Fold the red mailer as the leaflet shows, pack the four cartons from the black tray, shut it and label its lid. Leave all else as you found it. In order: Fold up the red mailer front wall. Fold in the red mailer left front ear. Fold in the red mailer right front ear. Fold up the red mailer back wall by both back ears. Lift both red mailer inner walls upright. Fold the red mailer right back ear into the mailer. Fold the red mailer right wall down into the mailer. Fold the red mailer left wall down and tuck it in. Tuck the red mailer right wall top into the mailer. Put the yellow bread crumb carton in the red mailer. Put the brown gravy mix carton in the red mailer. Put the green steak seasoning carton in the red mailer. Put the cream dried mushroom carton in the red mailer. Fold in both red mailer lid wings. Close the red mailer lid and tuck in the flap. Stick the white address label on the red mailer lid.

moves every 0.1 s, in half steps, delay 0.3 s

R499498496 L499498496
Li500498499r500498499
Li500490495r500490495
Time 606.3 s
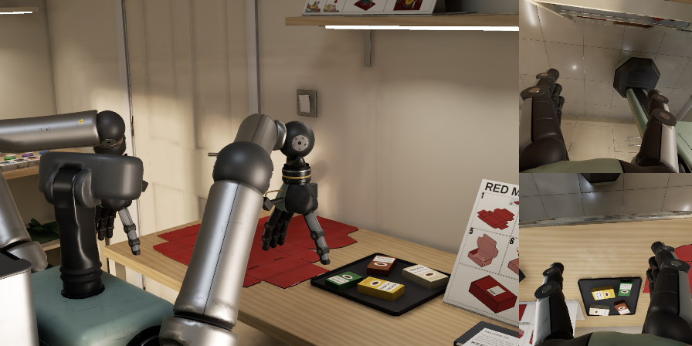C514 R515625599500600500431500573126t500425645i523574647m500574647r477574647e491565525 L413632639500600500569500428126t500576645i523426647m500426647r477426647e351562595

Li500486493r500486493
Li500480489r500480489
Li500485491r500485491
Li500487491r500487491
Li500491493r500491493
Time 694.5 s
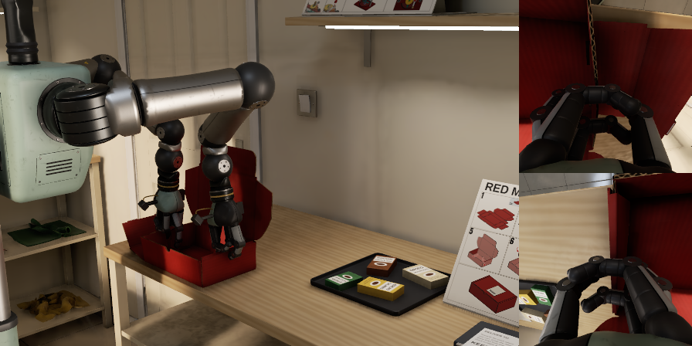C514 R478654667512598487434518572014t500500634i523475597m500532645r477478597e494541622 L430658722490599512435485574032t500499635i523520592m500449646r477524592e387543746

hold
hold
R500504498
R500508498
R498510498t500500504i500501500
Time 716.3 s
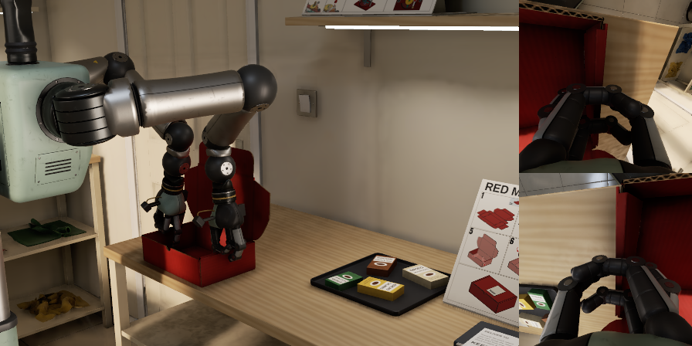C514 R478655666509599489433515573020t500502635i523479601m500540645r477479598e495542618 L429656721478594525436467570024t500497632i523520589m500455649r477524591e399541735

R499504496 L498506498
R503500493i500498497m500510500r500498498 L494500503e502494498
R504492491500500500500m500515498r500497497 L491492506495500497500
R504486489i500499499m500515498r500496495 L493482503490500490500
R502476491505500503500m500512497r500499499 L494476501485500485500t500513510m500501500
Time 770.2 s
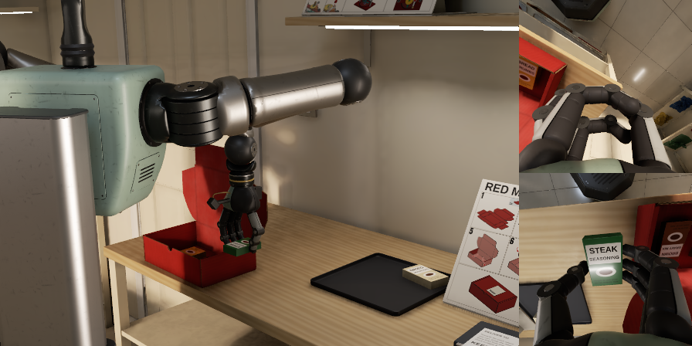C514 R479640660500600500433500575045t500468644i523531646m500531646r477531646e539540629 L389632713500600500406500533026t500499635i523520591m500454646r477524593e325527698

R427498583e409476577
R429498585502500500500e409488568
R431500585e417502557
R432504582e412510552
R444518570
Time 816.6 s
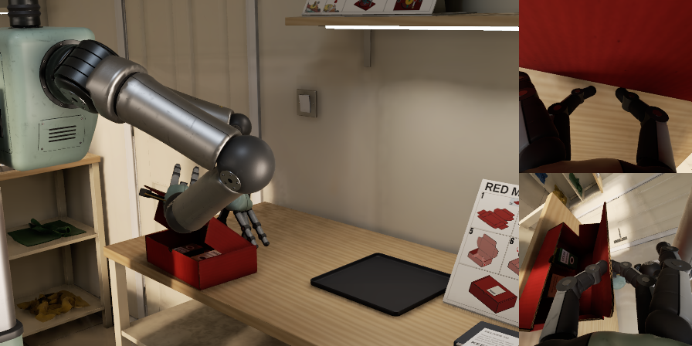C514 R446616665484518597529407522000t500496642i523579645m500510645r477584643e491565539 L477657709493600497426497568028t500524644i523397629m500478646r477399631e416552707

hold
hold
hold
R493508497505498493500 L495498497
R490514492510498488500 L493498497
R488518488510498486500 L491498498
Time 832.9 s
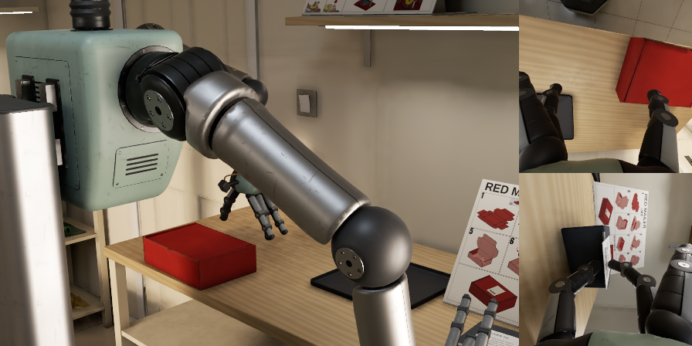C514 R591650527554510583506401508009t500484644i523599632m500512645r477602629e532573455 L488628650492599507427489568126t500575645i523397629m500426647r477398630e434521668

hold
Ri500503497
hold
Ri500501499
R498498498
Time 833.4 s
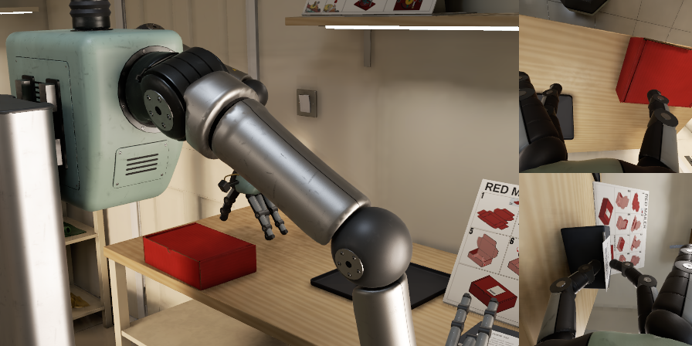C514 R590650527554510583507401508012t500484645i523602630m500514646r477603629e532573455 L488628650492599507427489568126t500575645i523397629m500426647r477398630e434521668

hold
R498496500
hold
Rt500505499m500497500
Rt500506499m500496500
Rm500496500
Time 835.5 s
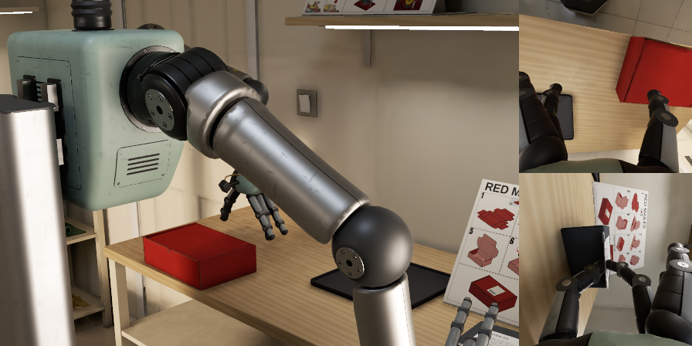C514 R589650525554510583506401508000t500495643i523588640m500507646r477589640e531572453 L488628650492599507427489568126t500575645i523397629m500426647r477398630e434521668

R493418495491500508500r500497502
R495406497492500510500r500497501
R493404495490500510500
R493424495
R494462499496498503500t500514493r500498501
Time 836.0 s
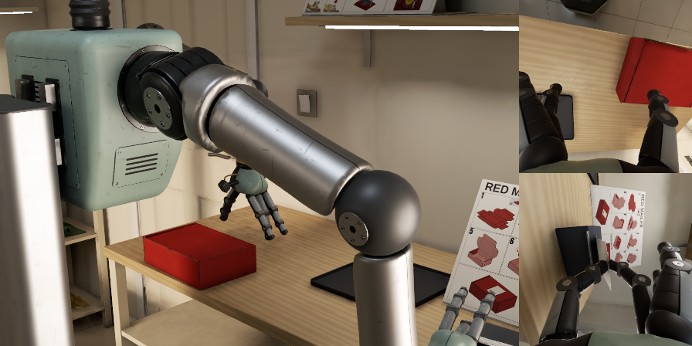C514 R586633521554519582513402514000t500496642i523580645m500507646r477581644e532549442 L488628650492599507427489568126t500575645i523397629m500426647r477398630e434521668

hold
hold
R498500500502500500500
hold
hold
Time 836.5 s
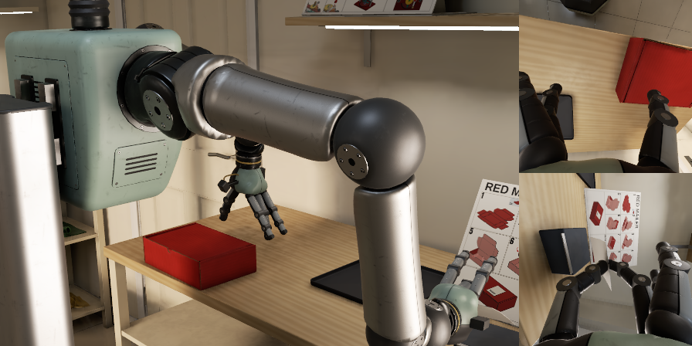C514 R585624521553524582516403518000t500496642i523579645m500507646r477578645e531537438 L488628650492599507427489568126t500575645i523397629m500426647r477398630e434521668

B500502500
B500510500
B499520500
B499531499
B499541499
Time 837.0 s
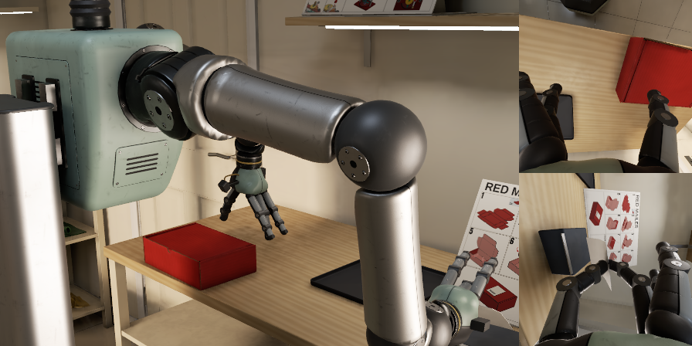C514 R584624521553523582516403517000t500496642i523579645m500507646r477578645e530538440 L487628651492599508427489568126t500575645i523397629m500426647r477398630e433521670

B498549500
Rt500513494m500468479 B498556500
B498561500
B498565499
B497565499
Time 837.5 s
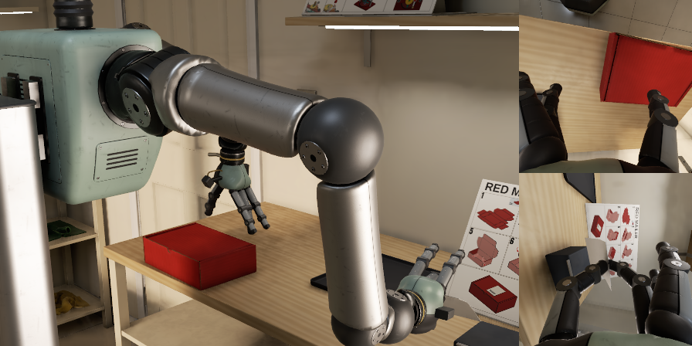C514 R570624537553523582516403517000t500496642i523579645m500507646r477578645e514537456 L473628666492599507427489568126t500575645i523397629m500426647r477398630e416521687

B498566499
L498498498 B498565500
B498560500
B498556500
B498550499
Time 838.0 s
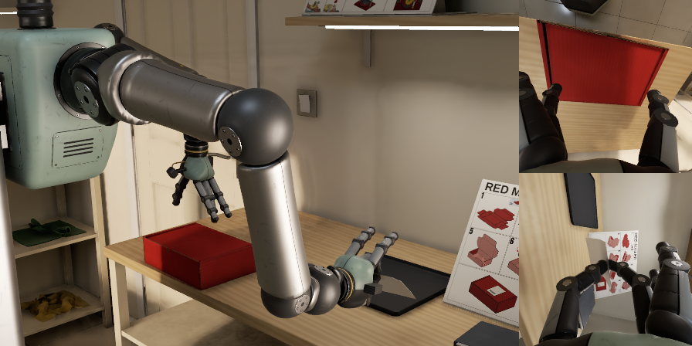C514 R543624565553523581516403517000t500495643i523579645m500507646r477578645e489538482 L447628694492599507427489568126t500575645i523397629m500426647r477398630e393521713

B498541499
B499532500
B500523500
B500512500
hold
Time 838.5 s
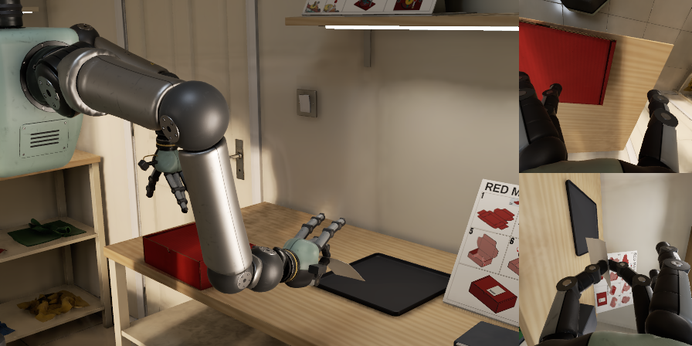C514 R526623582553524581516403518000t500495643i523579645m500507646r477578645e472538501 L430628712492599507428490568126t500575645i523397629m500426647r477398630e376521731

hold
hold
hold
hold
Rt500513494m500468478
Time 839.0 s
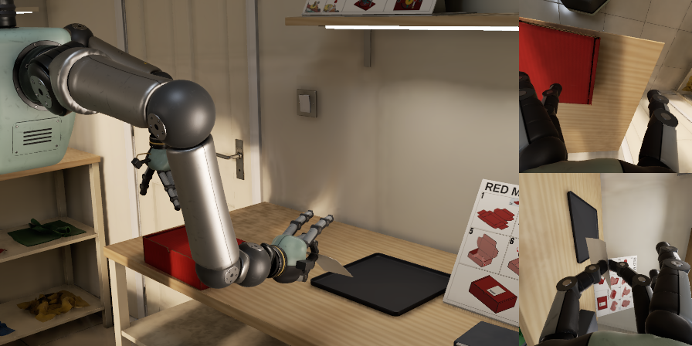C514 R524624585553523581516403517000t500495643i523579645m500507646r477578645e470538503 L428628715492599507428489568126t500575645i523397629m500426647r477398630e374521733

hold
hold
hold
hold
R463496542498502502500 L508498498
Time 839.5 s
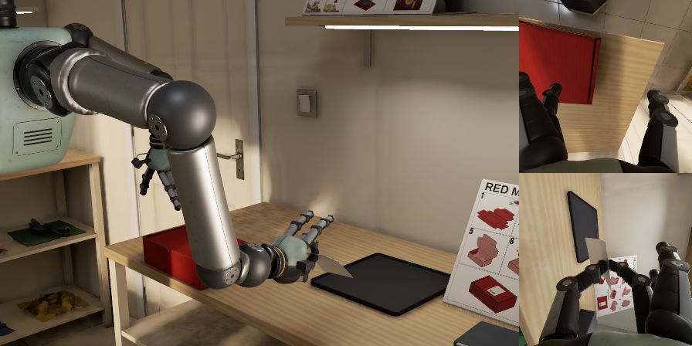C514 R524624585553524581516403517000t500495643i523579645m500507646r477578645e470538503 L428628715492599507428489568126t500575645i523397629m500426647r477398630e374521733

R429496587496502503500 L518500497
R414494604495502505500 L522500498
R416496602495502505500 L522500496
R417496600495504505500 L524498495
R417496600495504505500 L523498493
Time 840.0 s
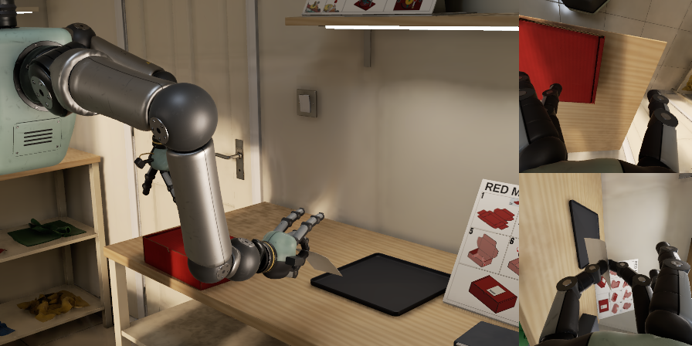C514 R515624597554526580518403519000t500495643i523579645m500507646r477578645e471540504 L431628714492599507428489568126t500575645i523397629m500426647r477398630e377522732

R417496598497502505500 L523498493
R417496600497502505500e510588551 L523500493
R416496602495502505500t500512494m500467477 L522500496
R416496602494502503500 L522498496
R417498600496502503500 L524498495
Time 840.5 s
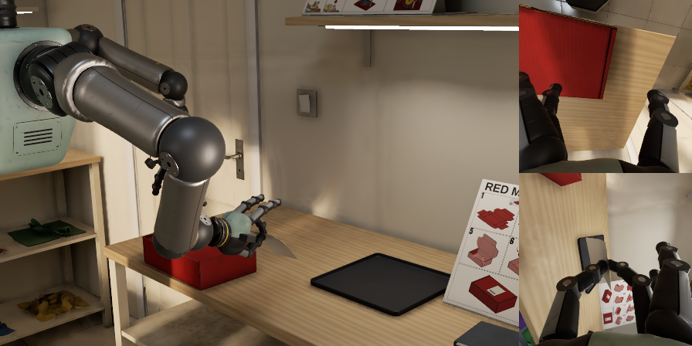C514 R493623624555532577524405522000t500495643i523579645m500507646r477578645e473559513 L438628713492599507428489568126t500575645i523397629m500426647r477398630e383522728

R417496598497502505500e474614597 L523498493
R417496598495502505500e462610611 L521498494
R417496600495502505500e434610611 L522500496500498500500
R416496602497502505500e389614601 L517506495
R415498598496502503500e359606592 L511512492
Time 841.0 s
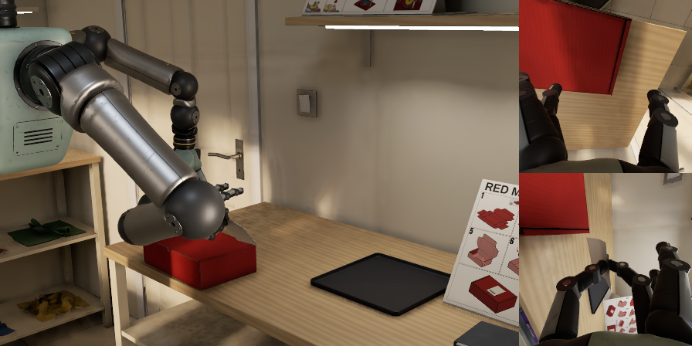C514 R469623654555538574529408526000t500495643i523579645m500506646r477578645e467590537 L446628712492599507428489568126t500575645i523397629m500426647r477398630e388523724

R428508581496502503500e373572580 L506518491
R447522563496502503500e407540557 L504520491
R472544536e450518524 L508522488
R492558512e489502498 L510522488
R502560498e508496488 L510522486
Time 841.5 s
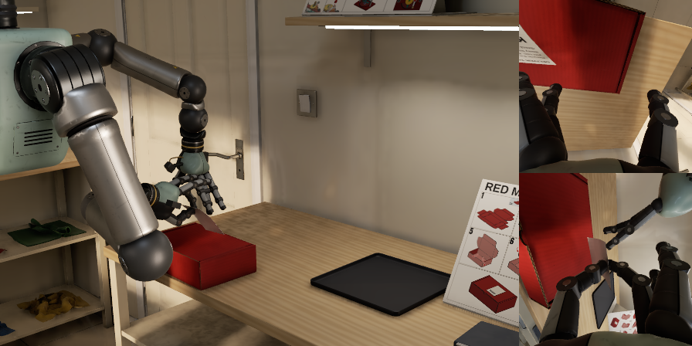C514 R451624676555543572533410529000t500495643i523579645m500506646r477578645e436613559 L449631710492599507427489568126t500575645i523397629m500426647r477398630e393526721

R501552496e508496490 L508520488
R500530498 L501512494
hold
hold
R498498498
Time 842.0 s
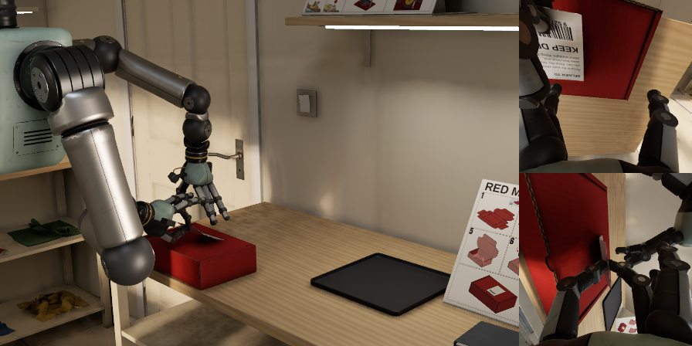C514 R449639679555543571533410529000t500495643i523579645m500506646r477578645e434613558 L452637708492599507427489567126t500575645i523397629m500426647r477398630e396530718

hold
Rt500511495m500467476 L500498498
L502498498
L502496498
hold
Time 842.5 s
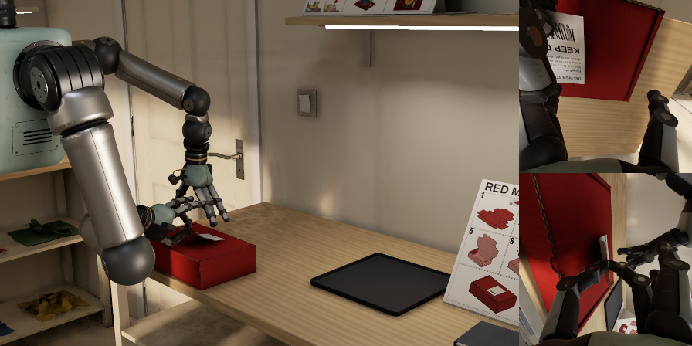C514 R449639680555543571533410529000t500495643i523579645m500506646r477578645e435613558 L452638708492599507427489568126t500575645i523397629m500426647r477398630e395530718

hold
hold
R502500498500502500500 L498508498
R506502499 L495518497
R506502501500502500500 L495522495
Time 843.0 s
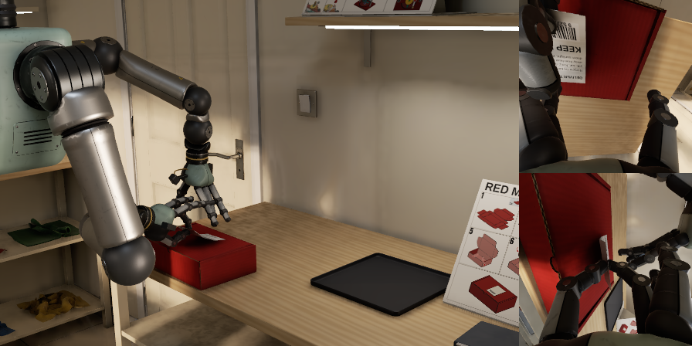C514 R449639680555543571533410529000t500495643i523579645m500506646r477578645e435613558 L452637707492599507427489568126t500575645i523397629m500426647r477398630e396530718

R506502499500504500500 L497522496
L497520496
L498520498
L498516498
L498514498
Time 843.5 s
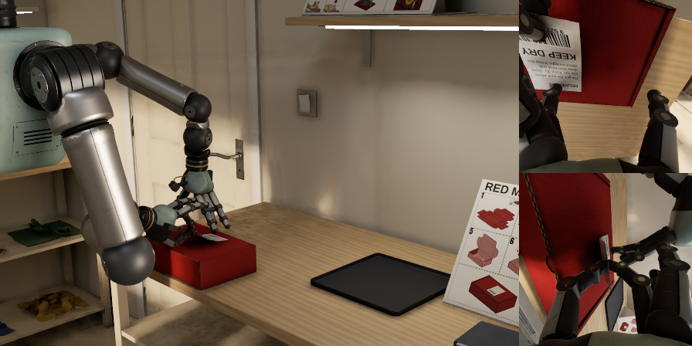C514 R451640680557543570534410528000t500495643i523579645m500506646r477578645e434613559 L452644707492599507427489568126t500575645i523397629m500426647r477398630e396534717

Rm500466475 L498512498
L498514498
L498514498
R500498500
Lm500502501
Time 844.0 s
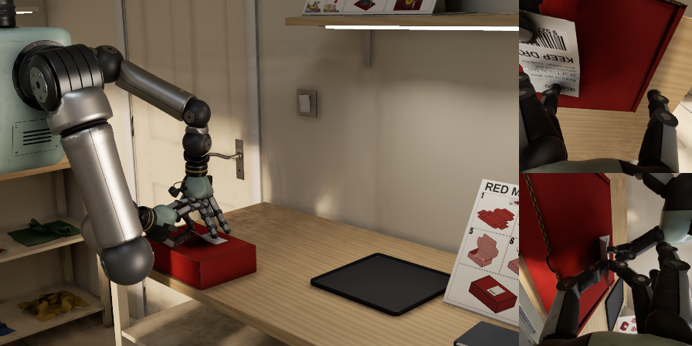C514 R451640679557543570534410528000t500495643i523579645m500506646r477578645e434613559 L452646707494600506427491568126t500575645i523397629m500425646r477398630e396536718

hold
Rt500509496m500473482
Rt500503499m500490495
Rt500499500m500501500 Lm500503501
hold
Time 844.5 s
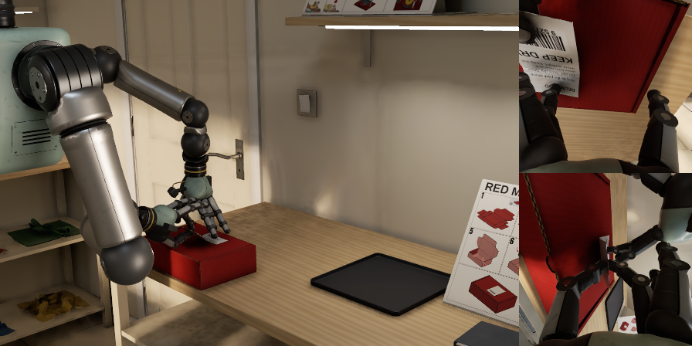C514 R451640680557543570534410528000t500495643i523579645m500506646r477578645e434613559 L452646707495600505427492568126t500575645i523397629m500425646r477398630e395536718

Rt500499500
Rt500498500m500500499
Rt500496500m500502499
Rt500491501i500508496m500507500r500508496
Rt500485501i500514492m500510500r500514492 Lm500503502
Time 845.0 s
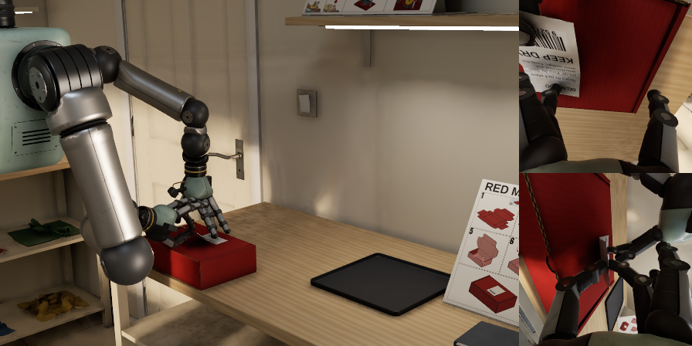C514 R451640680557543570534410528000t500493643i523579645m500509647r477578645e434613559 L452646707495600505427492568126t500575645i523397629m500425646r477398630e395536718

Rt500482501i500513492m500510500r500517489
Rt500484500i500511493m500506500r500513491
Rt500488500i500510493r500511492 Lm500504502
Ri500509493
Ri500506495r500506496
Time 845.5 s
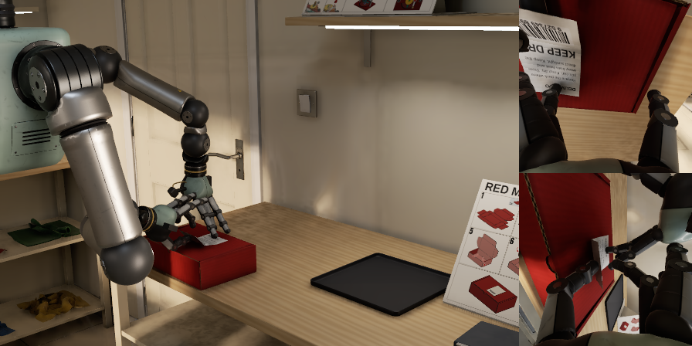C514 R451640679557543570534410528025t500476644i523593637m500519646r477594636e434613559 L452646707495600505427493568126t500575645i523397629m500425647r477398630e395536718

Rt500499501
Rt500502501i500502498
Rt500503501 Lm500504501
Rt500504501r500502498
R498498498t500497500i500502498m500507500
